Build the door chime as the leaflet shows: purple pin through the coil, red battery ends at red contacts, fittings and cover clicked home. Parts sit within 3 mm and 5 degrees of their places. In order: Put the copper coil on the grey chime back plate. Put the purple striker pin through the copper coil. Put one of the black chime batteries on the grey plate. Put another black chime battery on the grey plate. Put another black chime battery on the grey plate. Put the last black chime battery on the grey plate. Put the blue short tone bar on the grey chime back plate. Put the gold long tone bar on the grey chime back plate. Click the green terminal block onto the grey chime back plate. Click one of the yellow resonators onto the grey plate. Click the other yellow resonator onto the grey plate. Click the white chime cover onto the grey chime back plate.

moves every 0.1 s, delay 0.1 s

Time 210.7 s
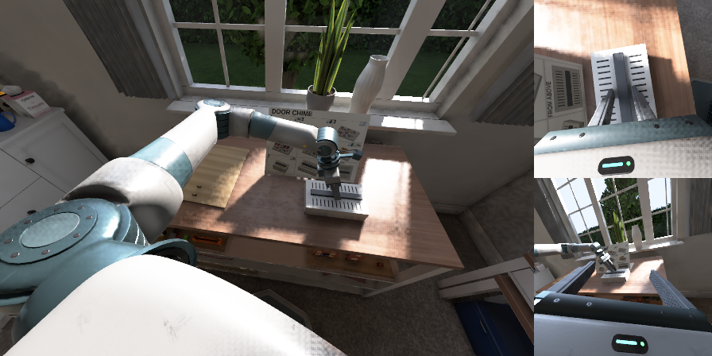C550 R625586227483507598591538513128e573631133 L571647353539592495486501401040e461573369 E530550

L491455494e492473505
L485452489e488471505
L479454485e485473504
L476459482e483476503
L478469485
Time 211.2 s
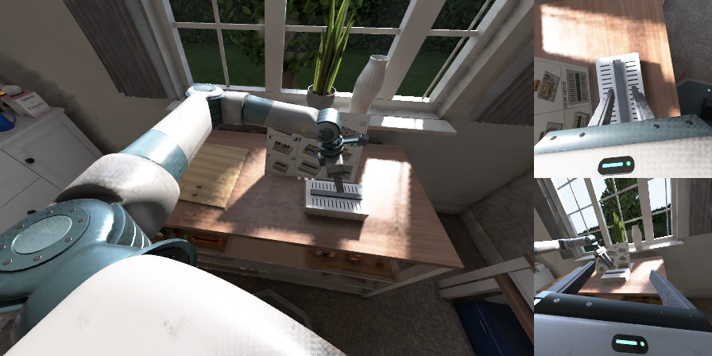C550 R625586227483507598591538513128e573631133 L565627349540592496486501401040e456562371 E530550

L484479488
L490489493
hold
hold
hold
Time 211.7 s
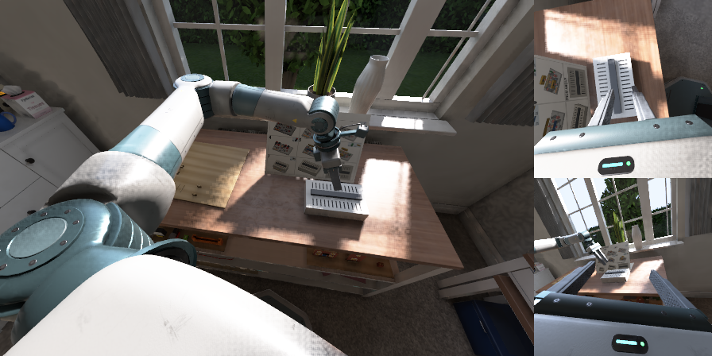C550 R625586227483507598591538513128e573631133 L561622346539592495486501401040e453559371 E530550

hold
hold
hold
hold
hold
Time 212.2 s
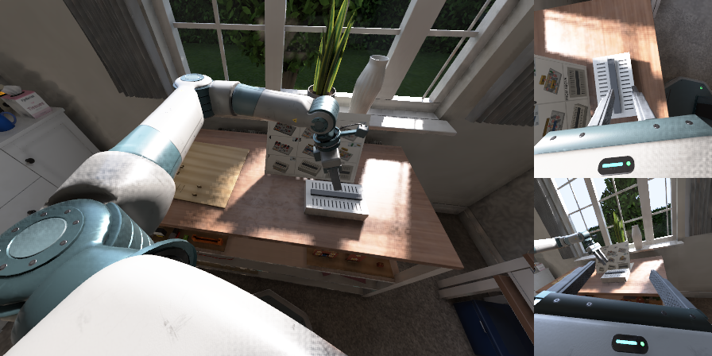C550 R625586227483507598591538513128e573631133 L561622346539592495486501401040e453559371 E530550

hold
hold
hold
hold
hold
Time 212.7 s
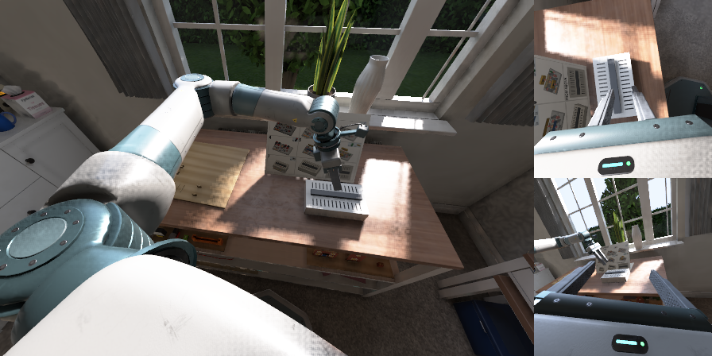C550 R625586227483507598591538513128e573631133 L561622346539592495486501401040e453559371 E530550

done
